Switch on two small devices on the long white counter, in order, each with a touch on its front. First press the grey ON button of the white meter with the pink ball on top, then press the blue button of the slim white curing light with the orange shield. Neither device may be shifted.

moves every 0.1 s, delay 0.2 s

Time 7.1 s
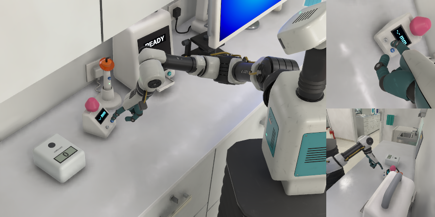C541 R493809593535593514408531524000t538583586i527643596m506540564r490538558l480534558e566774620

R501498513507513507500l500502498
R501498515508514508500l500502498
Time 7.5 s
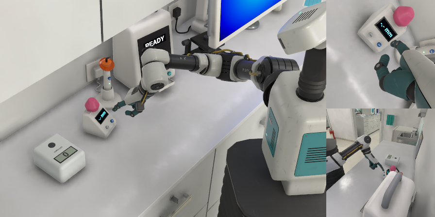C541 R493809599529594517412520542000t538583586i527643596m506540564r490538558l479537555e567772621

R500499519506514511500
R499500520506513511500
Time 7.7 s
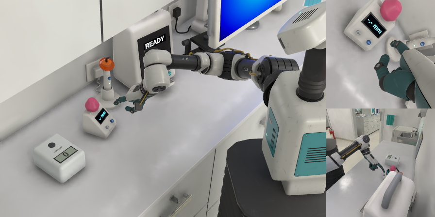C541 R493809603525595519416511553000t538583586i527643596m506540564r490538558l479538554e569771622

R498500520506511511500
R497501519504507510500
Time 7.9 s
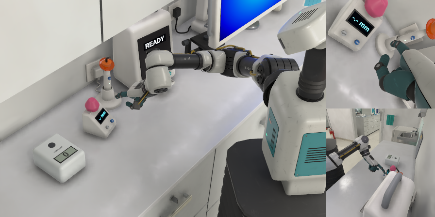C541 R493809607519596520421502561000t538583586i527643596m506540564r490538558l479538554e571769624

R496502518503504509500
R497502513502501507500
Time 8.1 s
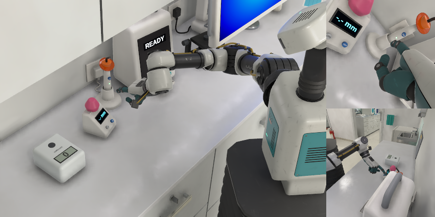C541 R492809611513597523426494567000t538583586i527643596m506540564r490538558l479538554e572767625

R498501508501499505500
R499499503
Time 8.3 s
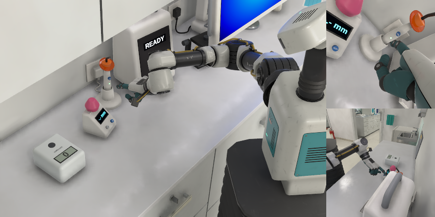C541 R491810615507597524428488568000t538583586i527643596m506540564r490538558l479538554e574764628

hold
hold
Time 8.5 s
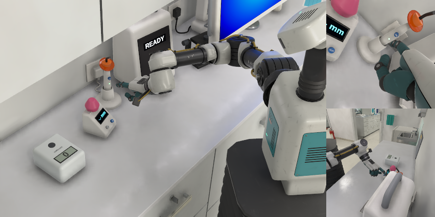C541 R490810617504597525428486567000t538583586i527643596m506540564r490538558l479538554e575761629

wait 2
R499499499
hold
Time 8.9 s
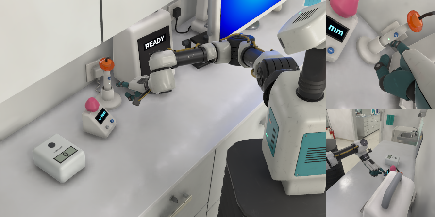C541 R490810617504597525428486567000t538583586i527643596m506540564r490538558l479538554e575760630

hold
hold
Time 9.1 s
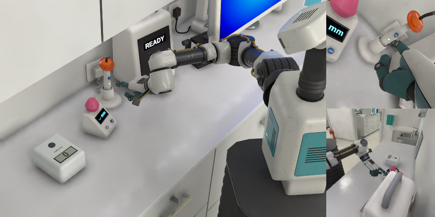C541 R490810617504597524428486567000t538583586i527643596m506540564r490538558l479538554e575760629

R496498504501500501500
R491499509
R489499511500500501500
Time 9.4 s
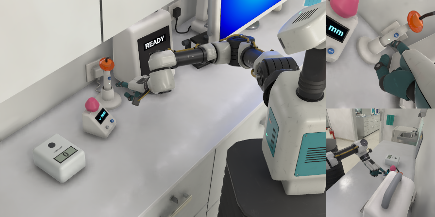C541 R490811617504597524428486567000t538583586i527643596m506540564r490538558l479538554e575761629

R490499511
R490498512
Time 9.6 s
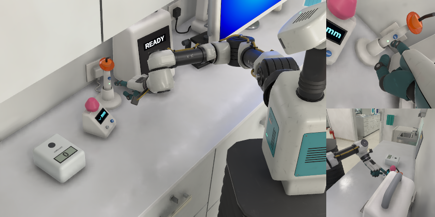C541 R488811619503597525428485567000t538583586i527643596m506540564r490538558l479538554e575761629

R490498513
R490497513
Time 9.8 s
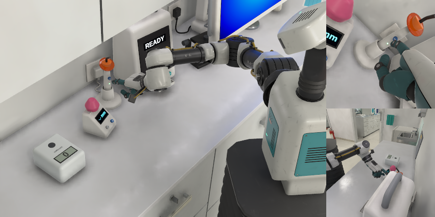C541 R485811621503597525428485567000t538583586i527643596m506540564r490538558l479538554e574761629

R492497511
R501498498
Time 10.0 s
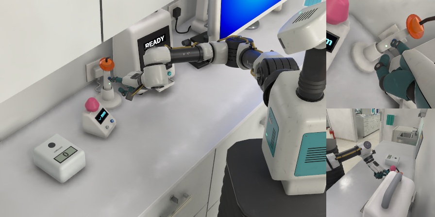C541 R483811624503597525428485567000t538583586i527643597m506540564r490538558l479538554e573762628

R510498486i500500501
R512498483i499498503
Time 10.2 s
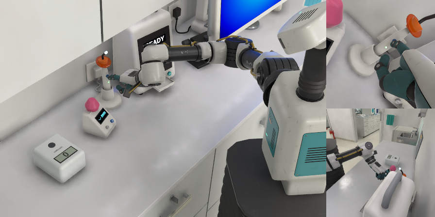C541 R481810627503597525428485567000t538583586i527643597m506540564r490538558l479538554e573762628

R510498486i500500501
R507498490i500501499
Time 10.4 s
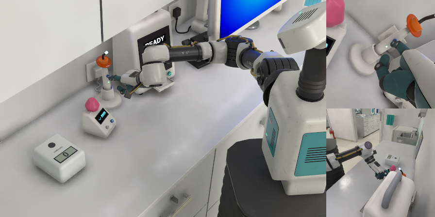C541 R483810624503597525428485567000t538583586i527643597m506540564r490538558l479538554e573761629

R505498493
Ri500502497
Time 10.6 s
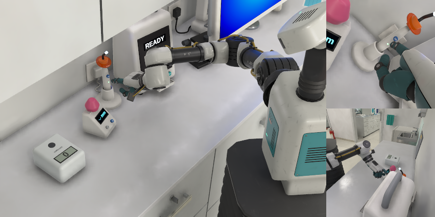C541 R485810622502597525428484567000t538583586i526642599m506540564r490538558l479538554e574761629

Ri501503496
Ri501504495
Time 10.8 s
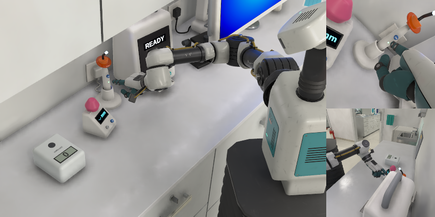C541 R486810620503597525428485567000t538583586i527643598m506540564r490538558l479538554e574761629

hold
hold
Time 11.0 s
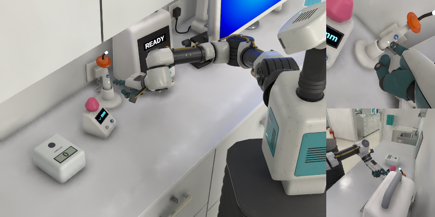C541 R487810620503597525428485567000t538583586i527643598m506540564r490538558l479538554e574761629

R501496495499502500500t495463531i495461528m499507537r500503536l502497525
R503494489499503499500t481420540i494456532m499552561r497542563l498515549
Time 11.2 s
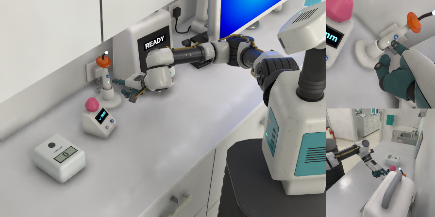C541 R487810620503597525428485567000t538583586i527646594m506540564r490538558l479538554e574761629

R505491482498505499500t480412530i495471520m500566553r496565557l492557548
R508488476497505499500t483440508i498489506m500556523r497564525l492569522
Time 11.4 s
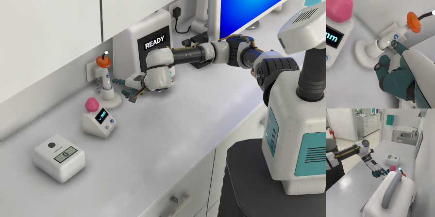C541 R487810620503597524428485568000t538578594i526639602m504538572r491535566l480535560e574761629

R514483471498503499500t491472496m498524501r501533501l497546500
R519480470t496490497m499508499r501512498l500518494
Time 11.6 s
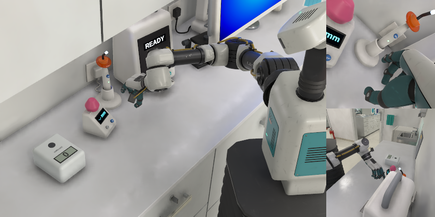C541 R488808616505597523431487571063t524516627i522609623m507580624r487572621l475554605e573764627

R519482473501499501500l500506497
R516486478502499502500
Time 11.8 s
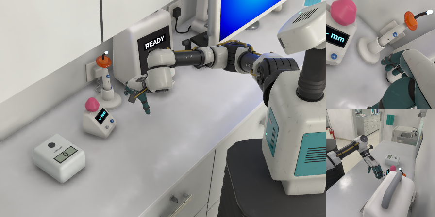C541 R490805611506598521432488573096t517492625i521606624m505602626r487602622l472598605e572765626

R512490485502499501500m500501500r500501500
R508494490
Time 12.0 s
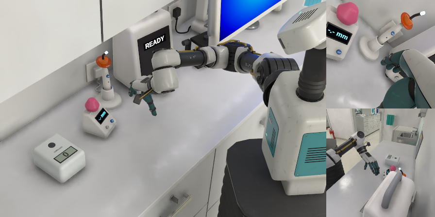C541 R494802605505598521432488572096t516488623i521605624m504605625r487606622l472602604e572765627

R504496495500499500500
R501498497
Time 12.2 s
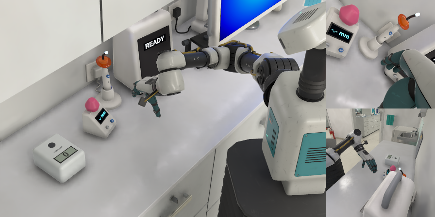C541 R497800602503597523432485572096t516488623i521605624m504606625r487607622l472604602e572765626

hold
hold
